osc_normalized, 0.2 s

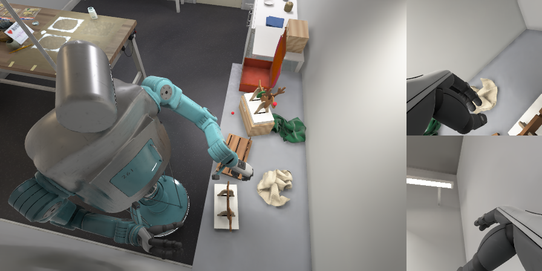R 389 -90 428, 72 70 4, 39 -45 80, 96, tips 15 -12 123, 21 106 124, 4 106 125. L 443 244 248, 1 1 -100, -90 -43 -2, 16, tips 15 -31 124, 21 -62 125, 4 -62 126. Base. Camera 472 -92 1108, -28 42 -86, 82 58 1

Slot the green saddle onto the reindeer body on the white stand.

[0.000, 0.000, 0.000, 0.000, 0.000, 0.000, -1.00, 0.000, 0.000, 0.000, 0.000, 0.000, 0.000, 0.000, 0.000, 0.000, -0.078, 0.239, -0.123, 0.130, 0.074, -0.095, 0.67, 0.000, 0.000, 0.000, 0.000, 0.000, 0.000, 0.000, 0.000, 0.000, 0.000, 0.000, 0.000]
